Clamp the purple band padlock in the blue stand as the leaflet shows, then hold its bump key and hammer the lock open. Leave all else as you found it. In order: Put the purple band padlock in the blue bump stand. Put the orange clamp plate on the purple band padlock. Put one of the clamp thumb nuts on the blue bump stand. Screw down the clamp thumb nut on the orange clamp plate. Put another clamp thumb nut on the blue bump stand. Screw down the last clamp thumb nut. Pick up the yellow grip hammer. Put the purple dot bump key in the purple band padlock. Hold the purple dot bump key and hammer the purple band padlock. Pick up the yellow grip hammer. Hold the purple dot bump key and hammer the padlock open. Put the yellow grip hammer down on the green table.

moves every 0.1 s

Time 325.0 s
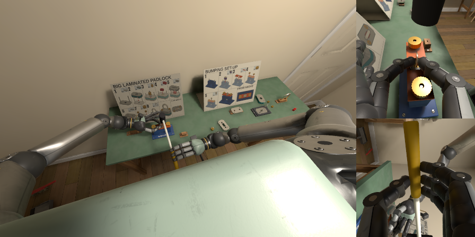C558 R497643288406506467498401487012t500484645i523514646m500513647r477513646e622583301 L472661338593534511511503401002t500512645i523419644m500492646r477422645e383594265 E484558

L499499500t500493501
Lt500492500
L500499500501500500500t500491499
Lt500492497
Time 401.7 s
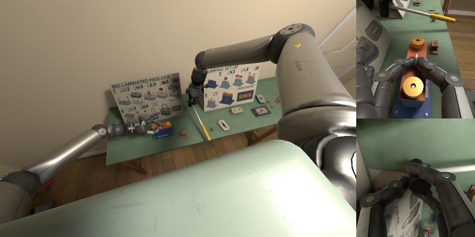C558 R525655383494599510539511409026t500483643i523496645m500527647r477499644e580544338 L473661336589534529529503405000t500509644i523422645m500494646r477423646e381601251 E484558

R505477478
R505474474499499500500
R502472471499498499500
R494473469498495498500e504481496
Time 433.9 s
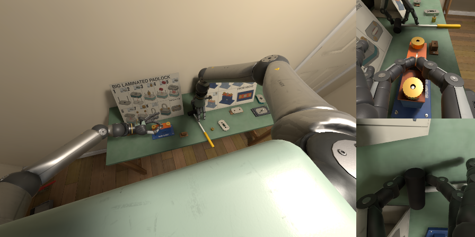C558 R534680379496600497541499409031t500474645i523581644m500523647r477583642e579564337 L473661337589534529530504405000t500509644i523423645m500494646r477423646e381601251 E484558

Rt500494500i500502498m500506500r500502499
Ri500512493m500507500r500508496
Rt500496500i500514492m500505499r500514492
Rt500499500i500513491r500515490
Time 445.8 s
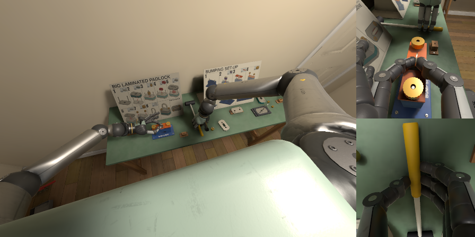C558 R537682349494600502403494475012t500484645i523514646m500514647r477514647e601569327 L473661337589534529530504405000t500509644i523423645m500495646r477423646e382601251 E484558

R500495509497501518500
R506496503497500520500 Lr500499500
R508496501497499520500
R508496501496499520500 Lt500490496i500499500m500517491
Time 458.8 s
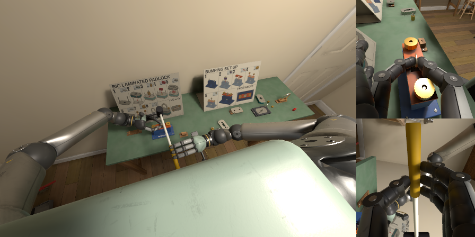C558 R497629289406499466511405472011t500484645i523515646m500513647r477512646e626585292 L473661338594534500499503400000t500509645i523422645m500494646r477422645e389594272 E484558

R479418499527500509500e508472509
R485476496508499504500
R498547494485500496500
R510589499471500491500i500488495m500486493r500488495
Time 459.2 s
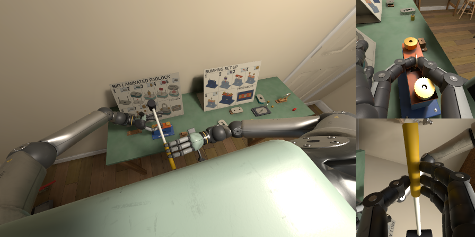C558 R493628288406499466512405472011t500484645i523514646m500513647r477513647e626583294 L473661338594534500499503400000t500509645i523422645m500494646r477422645e389594273 E484558

R515600505467500489500
R517594508469500489500
R516522503493500497500m500486494r500491496
R516442498520500506500i500491496r500485495e530455500
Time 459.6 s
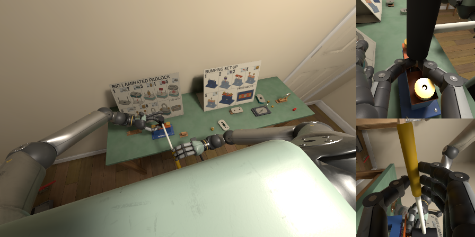C558 R500649290406497466505400495011t500483645i523513646m500513646r477513646e619596292 L473661338594534500499503400000t500510645i523422645m500494646r477422645e389594272 E484558

R513416495527500508500
R499472493509500503500i500487495r500491497
R486527494491500497500
R486532497489500497500
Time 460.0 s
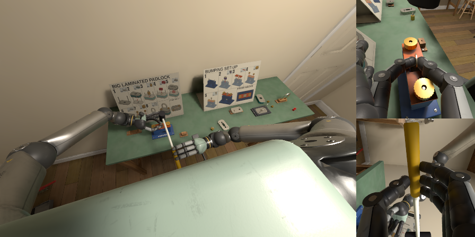C558 R498642289406498466506401488011t500483645i523514646m500513646r477512647e624587293 L473661338594534500499503400000t500509645i523422645m500494646r477422645e389594273 E484558

hold
R500501498
hold
hold
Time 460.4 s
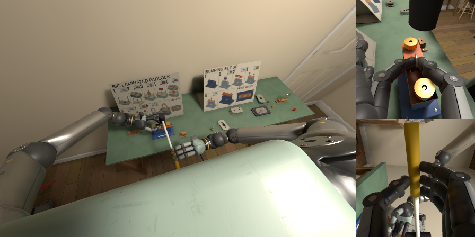C558 R498643288406498466506401489011t500483645i523514646m500513646r477512647e623590293 L473661338594534500499503400000t500510645i523422645m500494646r477422645e389594272 E484558

hold
hold
R500499500
hold
hold
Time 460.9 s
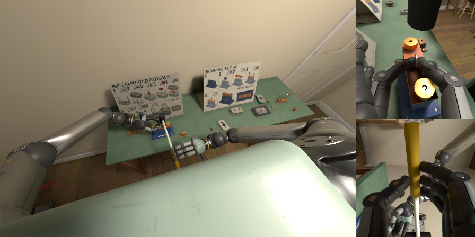C558 R498643289406498466506401489011t500483645i523514646m500513646r477512647e623590293 L473661338594534500499503400000t500510645i523422645m500494646r477422645e389594272 E484558

R500495499502500500500 L500499499500501500500
R500475498508500502500 L501499499500504500500m500508497
R498451497515500504500 L500499500501507500500
R488427499523500507500 L500499500501506500500
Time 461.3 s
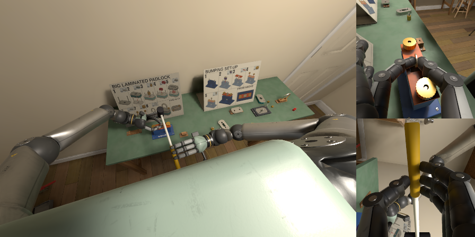C558 R497629288406500466510404474011t500483645i523514646m500513646r477512647e626584292 L473661338594534494492504400000t500510645i523422645m500494647r477422645e391592276 E484558

R480424501525500508500
R487481497507500503500
R499549494484500495500e487525503 L499499500500500500500
R508587500472500491500i500489496m500487495r500488495
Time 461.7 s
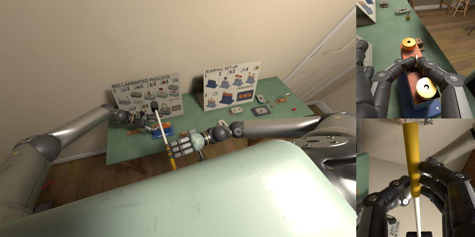C558 R494630288406500466509404475011t500483645i523513646m500513646r477513647e627582294 L473661338594534494492504400000t500510645i523422645m500494647r477422645e392591278 E484558

R512597507469500490500
R514595509469500489500
R514531503490500496500
R514450498517501504500i500494497r500482493
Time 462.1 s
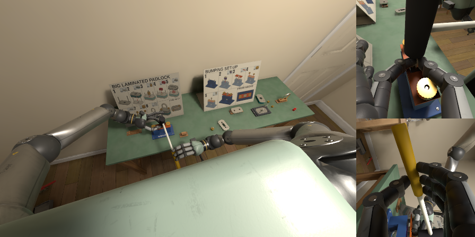C558 R500652290406498466502400500011t500483645i523511645m500513646r477514647e618597293 L473661338594534493492503400000t500510645i523422645m500494647r477422645e392591277 E484558

R513413494528500508500
R502456492514500504500t500523489i500488495r500490496
R489515494495500499500e489515505
R487530497490500498500 Lm500506498
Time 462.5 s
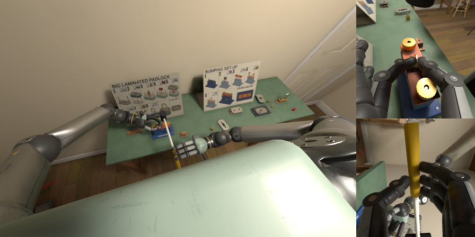C558 R499642289406499466505401488011t500483645i523513646m500513646r477512646e625586293 L473661339594534494492504400000t500510645i523422645m500494647r477422645e392591278 E484558

Lt500494498i500497498m500503499r500497499
Li500494497m500504498r500494497
R500500498 Lt500493497i500494497m500505498r500494497
R501500499 Lt500491496i500497499m500507497r500497498
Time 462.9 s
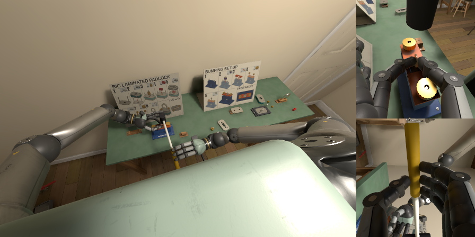C558 R498643288406499466505401490011t500483645i523513646m500513646r477512646e623589293 L473661338594534494492504400000t500510645i523417642m500494647r477417642e392591278 E484558

R509499502 Li500501501m500508497r500501500
R518499504 Li500503502r500503502
R526499506 Li500504502r500504502
R532499507500500500500 Li500504502
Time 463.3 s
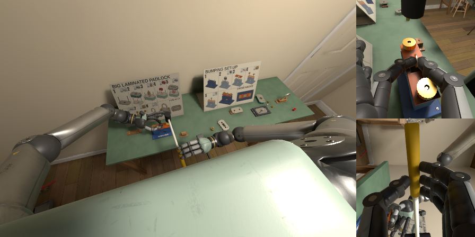C558 R507643291406499466504401490011t500483645i523513646m500513646r477512646e626584292 L473661338594534494492504400000t500510645i523420644m500494647r477420644e392591278 E484558

R538501512
R541504516500499500500
R542508521499499501500
R540509523498499501500 Lr500501501
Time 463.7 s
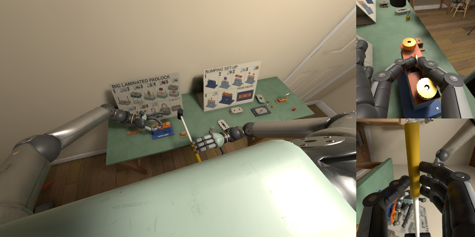C558 R525646299406498465505400492011t500483645i523513646m500513646r477512646e630577290 L473661338594534494492504400000t500510645i523422645m500494647r477421644e392591278 E484558

R540510525498499501500
R540511525498499501500
R539511524
R539511525499499501500
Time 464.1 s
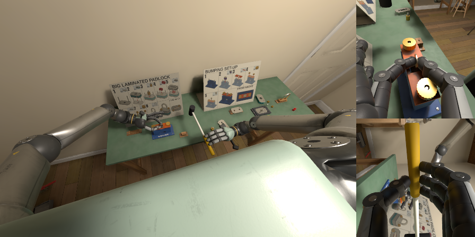C558 R543651310407497465506400495011t500483645i523513646m500513646r477512646e629577292 L473661338594534494492504400000t500510645i523422645m500494647r477422645e392591278 E484558

R536511529498499500500
R529511534497500500500
R514510539496501500500
R499510543495502499500
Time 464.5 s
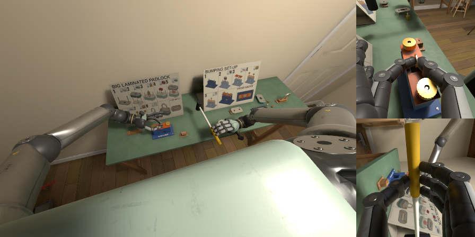C558 R554656327406495466505400501011t500483645i523513646m500513646r477512646e622581301 L472661338594534494492503400000t500510645i523422645m500494647r477422645e392591278 E484558

R491509546495503498500
R489509547495503498500
R489510546495503498500
R489511544496503497500
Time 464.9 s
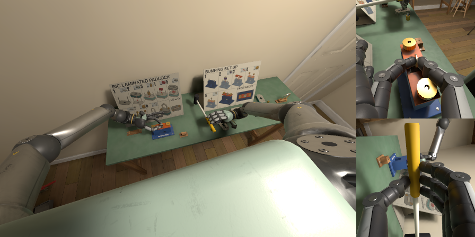C558 R550660347405495470502400510011t500483645i523513646m500513646r477512646e609590310 L473661338594534494492503400000t500510645i523422645m500494647r477422645e392591277 E484558

R489514534500502492500
R488518521504500486500
R490517509507499483500
R492514500510499482500
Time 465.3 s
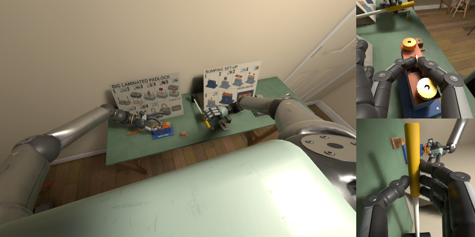C558 R546668355406516470482402503011t500483645i523513646m500513646r477512646e601590316 L473661338594534494492503400000t500510645i523422645m500494647r477422645e392591277 E484558

R494511496511499483500
R493509496512499483500
R492508497511499483500
R492507497511499482500
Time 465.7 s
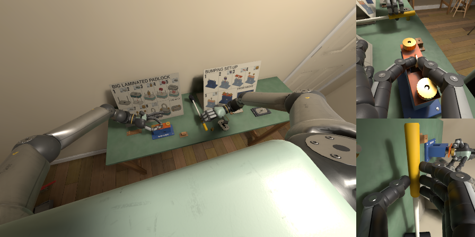C558 R544673354414544474458410488011t500483645i523513646m500513646r477512646e610580315 L473661338594534494492503400000t500510645i523422645m500494647r477422645e392591277 E484558

R492506497510500482500
R492505497510500481500
R492505497509500481500i500489496
R492504497508501482500e504486502
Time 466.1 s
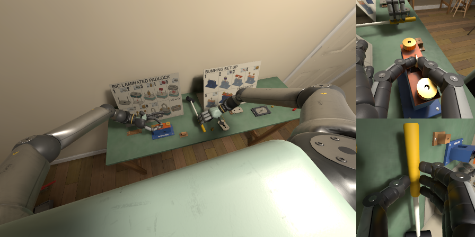C558 R541677353430569481435428477011t500483645i523513646m500513646r477512647e615573314 L473661338594534494492504400000t500510645i523422645m500494647r477422645e392591277 E484558

R492504497507501481500e500487505
R491503497507501481500
R490502497506501480500
R491501497505501481500
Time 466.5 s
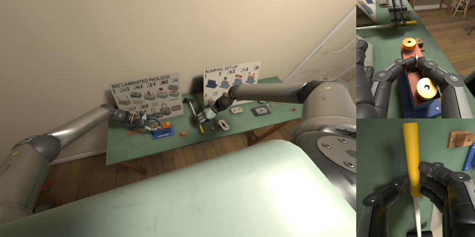C558 R538679353453587489417452472011t500483645i523513646m500513646r477512647e614569316 L473661338594534494492504400000t500510645i523422645m500494647r477422645e392591277 E484558

R492501497504501482500
R494501497503501483500
R494501498503501485500
R495500498502500486500
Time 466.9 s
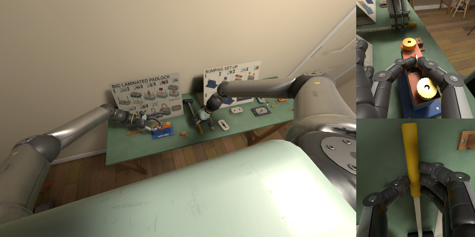C558 R536680352475597494408474472011t500484645i523513646m500513646r477513647e608568322 L473661338594534494492504400000t500510645i523422645m500494647r477422645e392591277 E484558

R496500497502500488500
R496500498502500490500i500491497r500488495
R496499498501500492500
R497499499501501494500
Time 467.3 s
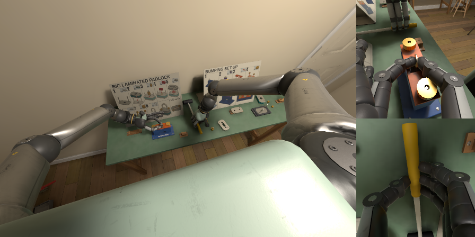C558 R535680352489599496405488471011t500484645i523513646m500513646r477513647e601568327 L473661338594534494492504400000t500510645i523422645m500494647r477422645e392591277 E484558

hold
R500499499500500499500
hold
hold
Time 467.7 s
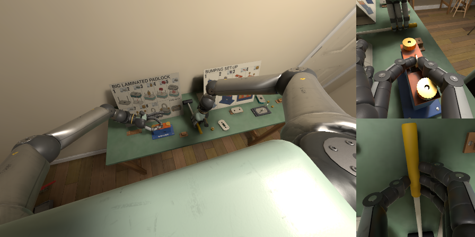C558 R535680352491599496405490472011t500484645i523513646m500513646r477513647e599569328 L473661338594534494492504400000t500510645i523422645m500494647r477422645e392591277 E484558

R500500499501501499500
R500501498501502498500
R499502498502503498500
R500502498503503498500
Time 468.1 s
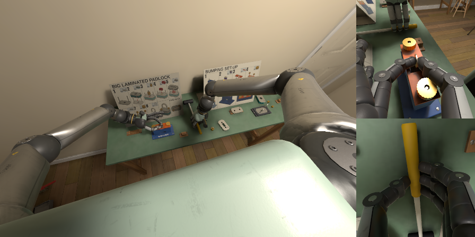C558 R535681352493600499404493474011t500484645i523513646m500513646r477513647e598569328 L473661338594534494492504400000t500510645i523422645m500494647r477422645e392591277 E484558

R500502498502502498500e495499503
R500501498501502498500
R500500499
hold
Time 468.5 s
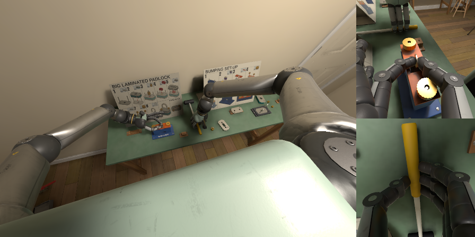C558 R535682351495600501403495476011t500484645i523513646m500513646r477513647e597569329 L473661338594534494492504400000t500510645i523422645m500494647r477422645e392591277 E484558

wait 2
Rt500512496i500495499m500494498r500494498
Rt500501500i500499500m500499500r500499500
Rt500499500i500501500m500501500r500501500
hold
Rt500500499i500501499m500501499r500501499
Rt500499500i500501500
Rt500495500i500505500m500505500r500505500
Rt500491499i500509500m500509500r500509500
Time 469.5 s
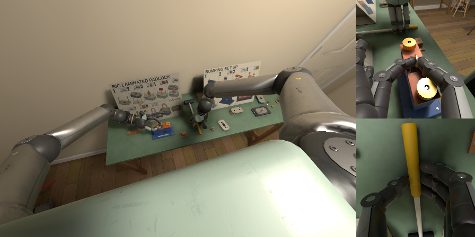C558 R535681351495600501403495476020t500479645i523517646m500517646r477517647e597569329 L473661338594534494492504400000t500510645i523422645m500494647r477422645e392591277 E484558

Rt500493499i500508500
Rt500496500
Rt500499500
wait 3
R500496499
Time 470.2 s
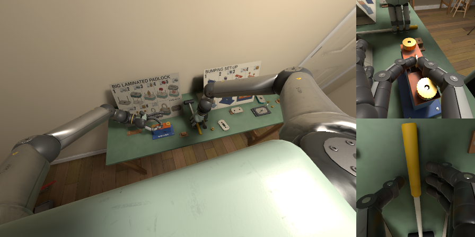C558 R535681351495600501403495476032t500474645i523524646m500524646r477524647e597569329 L473661338594534494492504400000t500510645i523422645m500494647r477422645e392591277 E484558

R500491499
R500490499
R500494499
hold
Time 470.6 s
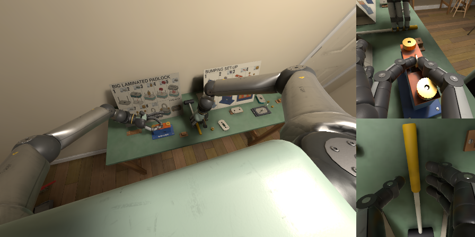C558 R535678351495600501403495476032t500474645i523524646m500524646r477524647e598568329 L473661338594534494492504400000t500510645i523422645m500494647r477422645e392591277 E484558

hold
R499501499502500499500t500502500i500499500m500499500r500498500
R499503499503500498500i500500501m500499500r500499500
R500506499503500497500t500506498i500498499m500497499r500497499
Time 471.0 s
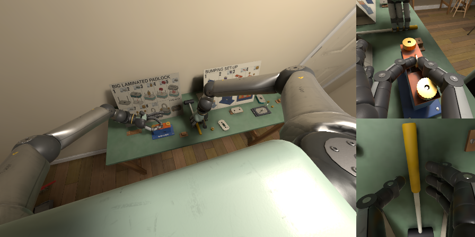C558 R535679351496600503403497476030t500475645i523523646m500523646r477523647e597568329 L473661338594534494492504400000t500510645i523422645m500494647r477422645e392591277 E484558

R500507499502500497500t500502500i500498500m500498500r500498500
R500507499t500504499r500498500
R500506500t500499501i500500501m500501501r500500501
R500504499m500500501
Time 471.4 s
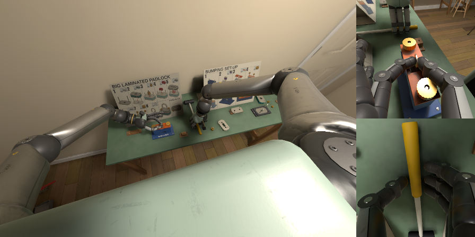C558 R535682351499600504403500476026t500478644i523521646m500522646r477521647e595570330 L473661338594534494492504400000t500510645i523422645m500494647r477422645e392591277 E484558

Ri500500501
Rm500499500
Ri500501501
Rt500501500i500500501m500497499r500497499
Rt500505500i500496501m500494500r500494500
hold
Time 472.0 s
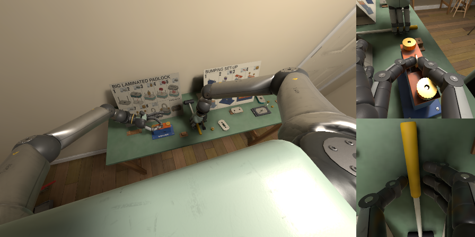C558 R534682352499600504403500476021t500479645i523520647m500518647r477518647e595570330 L473661338594534494492504400000t500510645i523422645m500494647r477422645e392591277 E484558

Rt500505500i500495500m500495500r500495500
Rt500505500i500495500m500495500r500494500
Rt500505500i500494500m500495500r500494500
Rt500499500m500499500r500499500
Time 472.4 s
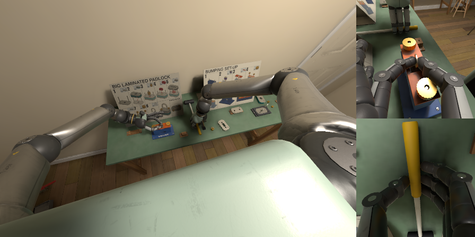C558 R534682352499600504403500476014t500482645i523516647m500515647r477515648e595570330 L473661338594534494492504400000t500510645i523422645m500494647r477422645e392592278 E484558

Rt500499500i500495500
Ri500494500
hold
Rt500506498i500498499m500497499r500496499
Rt500515494i500494497m500492497r500491497
Rt500522490i500489495m500488495r500487495
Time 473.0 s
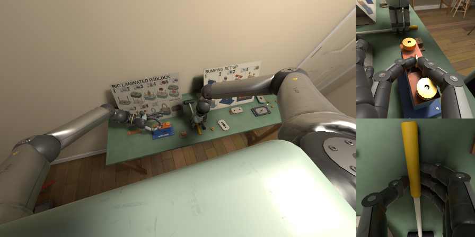C558 R535682352499600504403500476013t500483645i523514646m500514647r477514647e595570330 L473661338594534494492504400000t500510645i523422645m500494647r477422645e392591277 E484558

Rt500523489i500488495m500487495r500486494
hold
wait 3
R501500501499500503500
R501498503498500507500
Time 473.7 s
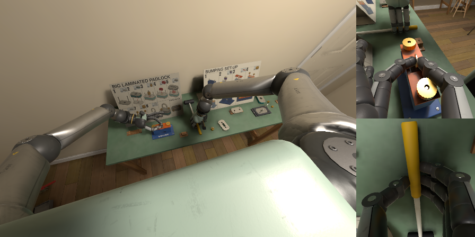C558 R535682352496600503403497476012t500484644i523513646m500513646r477513647e596570329 L473661338594534494492504400000t500510645i523422645m500494647r477422645e392591277 E484558

R502497503498500511500
R504497501498499514500
R505496501498499516500
R505496501497499518500
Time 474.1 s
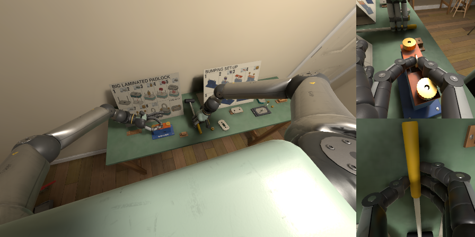C558 R535681353475597499406475476012t500484644i523514646m500513646r477513647e606569323 L473661338594534494492504400000t500510645i523422645m500494647r477422645e392591277 E484558

R506496501496499520500
R506496501496499520500
R507496501496500519500
R507496501496500519500
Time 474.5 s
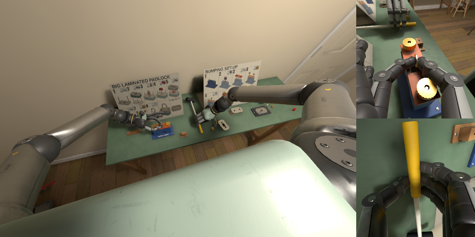C558 R538680354448585493417448478012t500484644i523514646m500513646r477513647e615570315 L473661338594534494492504400000t500510645i523422645m500494647r477422645e392591277 E484558

R507495501495499519500
R507494501494499519500
R507493501493499519500
R506493500492500519500
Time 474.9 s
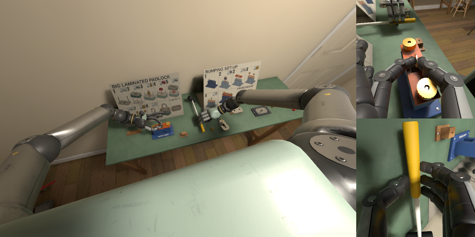C558 R540677354427566485436425483012t500484644i523514646m500513646r477513647e617573312 L473661338594534494492504400000t500510645i523422645m500494647r477422645e392591277 E484558

R506493500492500519500
R506492501492500518500
R505491501491501517500
R505490501490501517500
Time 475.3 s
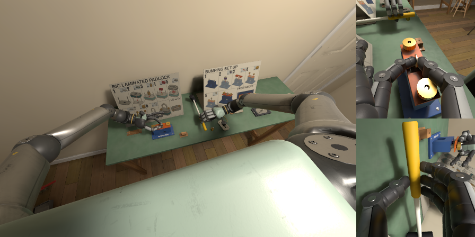C558 R543673355412542479458409495012t500484644i523514646m500513646r477513647e614579312 L473661338594534494492504400000t500510645i523422645m500494647r477422645e392591277 E484558

R505489501489501517500
R505488501489501517500
R505486501490502517500
R505483498491502517500
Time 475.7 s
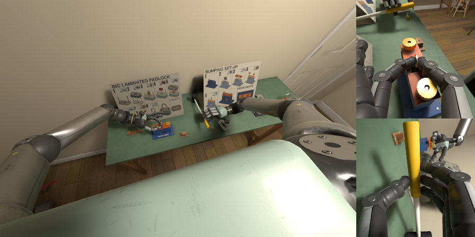C558 R545667356404515476482402511012t500483644i523514646m500513646r477512646e607588313 L473661338594534493492503400000t500510645i523422645m500494647r477422645e392591277 E484558

R505478489494501516500
R504474478498500514500
R504474467502499509500
R503477460505498504500
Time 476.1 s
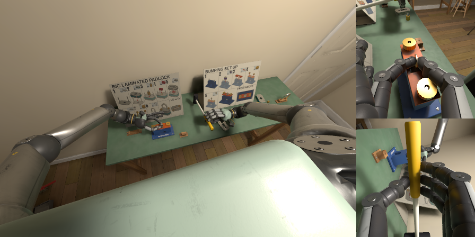C558 R547657345403498476499401513012t500483644i523514646m500513646r477512646e613589306 L473661338594534494492503400000t500510645i523422645m500494647r477422645e392591277 E484558

R502479459506497502500
R502482462505497502500
R501484466505497502500
R501485470505498501500
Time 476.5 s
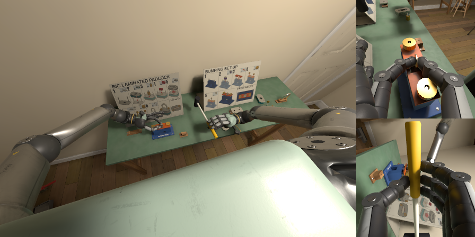C558 R548650330404498472501400506012t500483644i523514646m500513646r477512646e625580297 L473661338594534494492504400000t500510645i523422645m500494647r477422645e392591277 E484558

R501487475504498501500
R501489478503498501500
R500491482502498501500
R500493486502499501500
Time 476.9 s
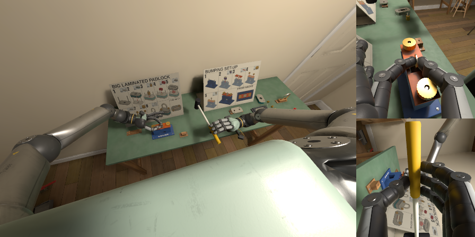C558 R549646321405498470501400502012t500483644i523514646m500513646r477512646e630575293 L473661338594534494492504400000t500510645i523422645m500494647r477422645e392591278 E484558

R500496492r500489496
hold
hold
hold
hold
